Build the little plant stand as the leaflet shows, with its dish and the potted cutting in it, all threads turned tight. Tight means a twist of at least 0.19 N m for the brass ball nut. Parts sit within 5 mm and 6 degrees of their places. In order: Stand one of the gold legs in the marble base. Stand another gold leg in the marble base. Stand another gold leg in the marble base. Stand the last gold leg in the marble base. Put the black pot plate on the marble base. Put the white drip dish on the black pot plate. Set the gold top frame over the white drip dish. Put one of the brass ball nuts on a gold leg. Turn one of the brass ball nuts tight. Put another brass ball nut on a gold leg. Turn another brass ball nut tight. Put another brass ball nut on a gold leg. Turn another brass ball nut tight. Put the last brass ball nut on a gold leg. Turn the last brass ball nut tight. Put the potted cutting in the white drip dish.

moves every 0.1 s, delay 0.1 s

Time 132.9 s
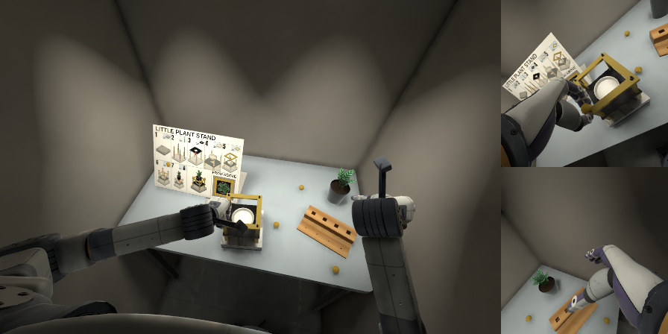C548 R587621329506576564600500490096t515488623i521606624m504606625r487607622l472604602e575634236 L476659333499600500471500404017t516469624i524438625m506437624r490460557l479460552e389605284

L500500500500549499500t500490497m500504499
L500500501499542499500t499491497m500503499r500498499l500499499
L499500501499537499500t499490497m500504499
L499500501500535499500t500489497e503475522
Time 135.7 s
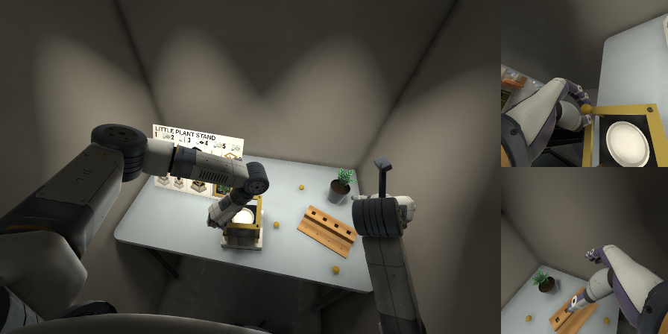C548 R587621329506577564600500490096t515488623i521606624m504606625r487607622l472604602e575634236 L476659333500600500593500538018t514470624i524438625m507436625r490458557l478458552e431575328

L500500500500481500500t500503500i500497500m500497500
L500500500500469500500t500504500i500495500m500495500
L500500501500458500500m500497500e485507494
L499500501500452499500i500497500r500501502l501501502
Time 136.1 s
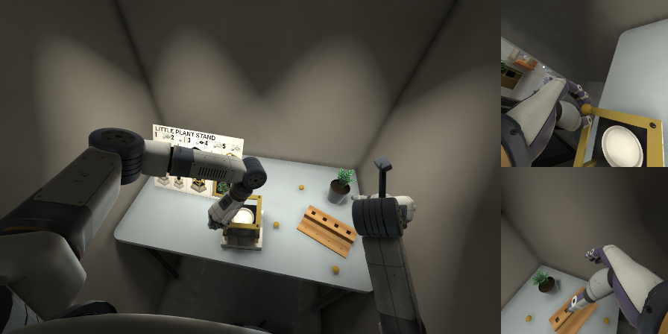C548 R586621329506576564600500490096t515488623i521606624m504606625r487607622l472604602e574634236 L476659333500600500578500562025t514473624i524434625m507433625r490457556l477458551e428577327

L499500501500448499500t501501500r500500504l501502503
L499500500500448500500t501501500r500502506l501502506e470505489
L499500500500447500500i500499500m500499500r500501503l500500504
L499500500500448499500r500503504l500500502
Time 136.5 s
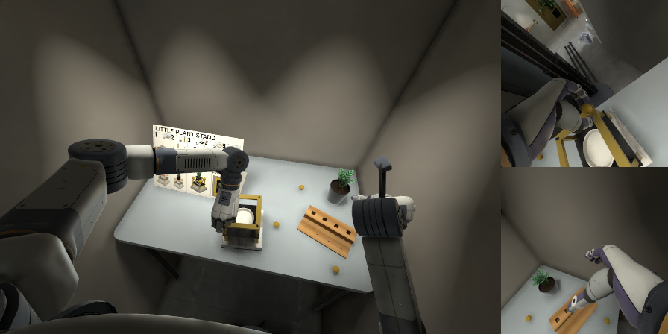C548 R587621329506577564600500490096t515488623i521606624m504606625r487607622l472604602e575634235 L476659333499600500517500599029t515475624i524431625m507431625r490458560l478460554e419580323

L499500500500448499500r500502503l501500502e459501480
L499500499501448499500r500501503l501500502
L500500499501447499500
L500500499500447499500r500499501l500500502e461494474
